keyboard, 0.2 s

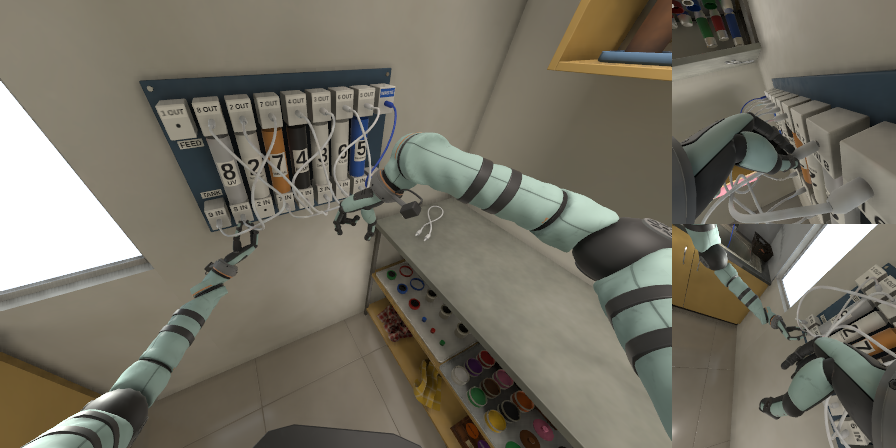R 37 325 360, -1 100 -1, -96 0 28, 31, tips 13 9 104, 13 69 105, 5 36 62. L -272 421 506, -4 -79 61, -89 -25 -39, 5, tips 13 -32 106, 17 -50 106, 3 -50 107. Base. Head 4 38. Camera 1503, 0 64 77, 100 0 0

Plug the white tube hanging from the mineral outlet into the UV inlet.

L> x5 thumb 1 -4 -1 index 0 2 -1 middle 0 2 -1
